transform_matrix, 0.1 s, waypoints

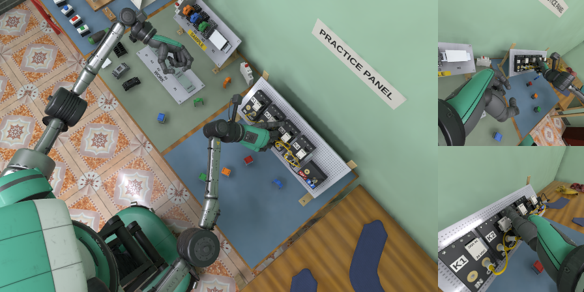R 742 -23 129, 58 14 -80, 34 -94 9, 0, tips 65 96 80, 22 55 80, 5 55 85, -12 52 79, -29 49 69. L 621 272 239, -37 -80 -47, -93 29 23, 12, tips 18 -28 106, 18 -66 108, 6 -44 74, -10 -40 66, -22 -39 60. Base. Camera 382 -212 1125, 19 23 -95, 76 -64 0
right matrix: 0.740 0.340 0.580 0.742 0.324 -0.936 0.136 -0.023 0.589 0.088 -0.803 0.129; gripper: 0.000; thumb: 0.065 0.096 0.080; index: 0.022 0.055 0.080; middle: 0.005 0.055 0.085; ring: -0.012 0.052 0.079; little: -0.029 0.049 0.069
left matrix: 0.048 -0.928 -0.368 0.621 -0.525 0.290 -0.800 0.272 0.850 0.232 -0.473 0.239; gripper: 0.012; thumb: 0.018 -0.028 0.106; index: 0.018 -0.066 0.108; middle: 0.006 -0.044 0.074; ring: -0.010 -0.040 0.066; little: -0.022 -0.039 0.060
base: 0.000 0.000 0.000

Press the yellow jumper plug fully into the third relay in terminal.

right matrix: 0.744 0.341 0.575 0.742 0.319 -0.937 0.142 -0.021 0.587 0.078 -0.806 0.123; thumb: 0.064 0.096 0.080; middle: 0.005 0.056 0.086
left matrix: 0.048 -0.931 -0.363 0.621 -0.524 0.286 -0.802 0.271 0.850 0.228 -0.474 0.238; middle: 0.006 -0.044 0.073; little: -0.021 -0.039 0.060
